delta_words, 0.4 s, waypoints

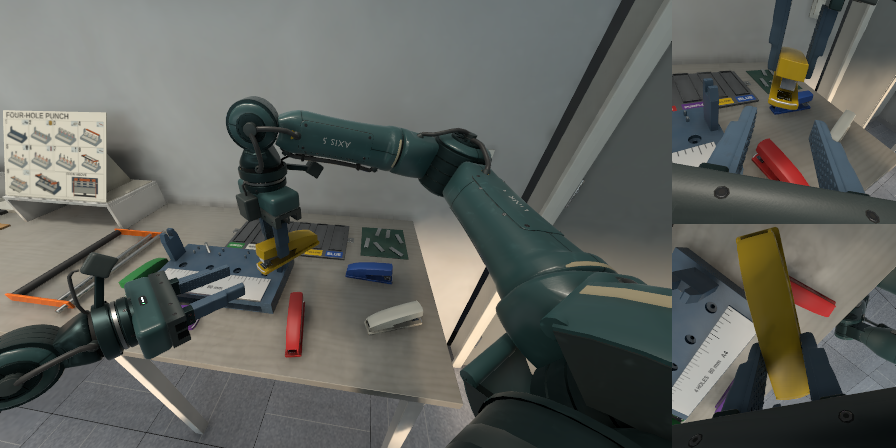R -110 263 324, -1 100 -1, 70 0 -72, 30. L -177 285 256, 70 18 69, 70 -1 -71, 48. Base. Camera 1340, 0 55 83, 100 0 0

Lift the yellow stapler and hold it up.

R near 1 tipaway 0 close 12 L up 1 tipright 1 B548562545
